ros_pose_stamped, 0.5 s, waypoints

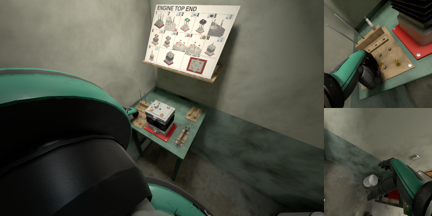R 378 -440 493, 0 0 -100, 100 0 0, 96, tips 15 -12 123, 21 106 124, 4 106 125, -13 107 122, -28 104 102. L 295 563 -5, 0 1 -100, -97 -23 0, 2, tips 18 -34 105, 18 -59 107, 6 -43 70, -10 -40 63, -21 -39 57. Base. Head 43 45. Camera 63 55 641, 51 48 -71, 68 -73 -1
right_pose: {position: {x: 0.3777, y: -0.4400, z: 0.4929}, orientation: {x: -0.707, y: -0.707, z: 0.000, w: 0.000}}
right_gripper: {position: 0.0960}
right_thumb: {thumb_x: 0.0149, thumb_y: -0.0120, thumb_z: 0.1231}
right_index: {index_x: 0.0211, index_y: 0.1056, index_z: 0.1242}
right_middle: {middle_x: 0.0039, middle_y: 0.1063, middle_z: 0.1253}
right_ring: {ring_x: -0.0126, ring_y: 0.1067, ring_z: 0.1216}
right_little: {little_x: -0.0282, little_y: 0.1044, little_z: 0.1022}
left_pose: {position: {x: 0.2954, y: 0.5625, z: -0.0049}, orientation: {x: -0.784, y: 0.621, z: 0.002, w: 0.002}}
left_gripper: {position: 0.0020}
left_thumb: {thumb_x: 0.0178, thumb_y: -0.0339, thumb_z: 0.1054}
left_index: {index_x: 0.0184, index_y: -0.0585, index_z: 0.1068}
left_middle: {middle_x: 0.0064, middle_y: -0.0433, middle_z: 0.0704}
left_ring: {ring_x: -0.0096, ring_y: -0.0400, ring_z: 0.0630}
left_little: {little_x: -0.0211, little_y: -0.0391, little_z: 0.0568}
base: {forward: 0.0000, left: 0.0000, turn_left: 0.000}
head: {pan: 0.751, tilt: 0.784}

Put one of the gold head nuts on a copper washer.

right_pose: {position: {x: 0.3777, y: -0.4398, z: 0.4930}, orientation: {x: -0.707, y: -0.707, z: 0.000, w: 0.000}}
left_pose: {position: {x: 0.2941, y: 0.5624, z: 0.0072}, orientation: {x: -0.784, y: 0.621, z: 0.004, w: 0.000}}
left_gripper: {position: 0.0003}
left_thumb: {thumb_x: 0.0175, thumb_y: -0.0362, thumb_z: 0.1047}
left_index: {index_x: 0.0188, index_y: -0.0550, index_z: 0.1063}
left_middle: {middle_x: 0.0065, middle_y: -0.0439, middle_z: 0.0653}
left_ring: {ring_x: -0.0095, ring_y: -0.0400, ring_z: 0.0590}
left_little: {little_x: -0.0209, little_y: -0.0401, little_z: 0.0539}
base: {forward: 0.0001, left: 0.0000, turn_left: 0.000}
